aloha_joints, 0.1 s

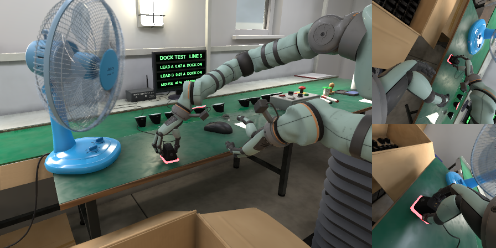R joints 15 72 -19 97 64 -53 49, 492 -463 775, -1 1 -100, 99 -13 -1, 34, tips 13 15 105, 18 61 106, 3 62 105. L joints 70 12 -69 86 77 -39 160, 406 -255 890, -19 -98 6, -29 11 95, 59, tips 13 -4 104, 18 -75 105, 4 -75 105. Torso joints 207. Camera 816 171 1118, -50 -80 -33, -85 53 -1
[1.219, 0.208, -1.213, 1.501, 1.339, -0.679, 2.793, 0.73, 0.013, -0.004, 0.104, 0.018, -0.075, 0.105, 0.004, -0.075, 0.105, 0.255, 1.264, -0.340, 1.698, 1.116, -0.934, 0.861, 0.42, 0.013, 0.015, 0.105, 0.018, 0.061, 0.106, 0.003, 0.062, 0.105, 0.207]

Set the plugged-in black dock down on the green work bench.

[1.220, 0.208, -1.213, 1.500, 1.339, -0.679, 2.794, 0.73, 0.013, -0.003, 0.104, 0.017, -0.075, 0.105, 0.004, -0.075, 0.105, 0.251, 1.261, -0.340, 1.699, 1.108, -0.929, 0.862, 0.44, 0.013, 0.014, 0.105, 0.018, 0.063, 0.105, 0.003, 0.063, 0.105, 0.206]
